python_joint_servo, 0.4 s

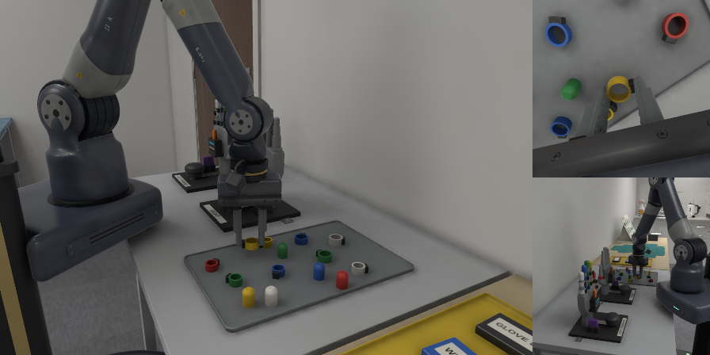R joints 78 39 112 0 29 70, 130 -334 39, 0 0 -100, -54 84 0, 31. Torso joints 472. Base. Camera -424 -663 362, 84 45 -30, 47 -88 0
arm.servo_j([1.362, 0.673, 1.959, -0.003, 0.511, 1.217])
arm.gripper.move(0.031)
torso.move(0.472)
base.move(0.000, 0.000, 0.000)

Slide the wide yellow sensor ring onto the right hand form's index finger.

arm.servo_j([1.171, 0.426, 2.000, 0.005, 0.717, 1.318])
arm.gripper.move(0.025)
